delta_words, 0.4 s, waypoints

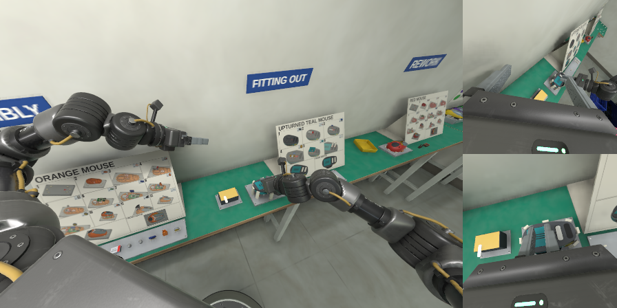R 151 541 438, -26 66 71, 94 0 35, 19. L -134 321 448, 61 52 60, 77 -21 -61, 110. Base. Camera 642, 0 66 75, 100 0 0

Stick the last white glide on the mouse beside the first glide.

R left 150 down 10 near 70 tipaway 4 tipleft 2 L right 0 B500500500
